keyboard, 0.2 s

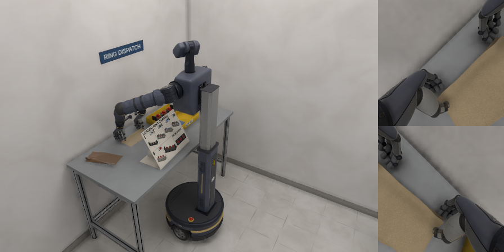R -433 1222 2017, 27 95 -15, -87 31 39, 34, tips 15 22 124, 21 71 126, 4 72 125, -12 71 122, -27 74 109. L -548 1221 1836, 26 95 -17, 70 -30 -65, 34, tips 15 -22 124, 21 -72 126, 4 -71 125, -13 -72 122, -28 -74 109. Base. Camera 1246, 0 51 86, 100 0 0

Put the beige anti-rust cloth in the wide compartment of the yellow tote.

R> a2 r1 w1 x1 L> a2 r1 w2 x1
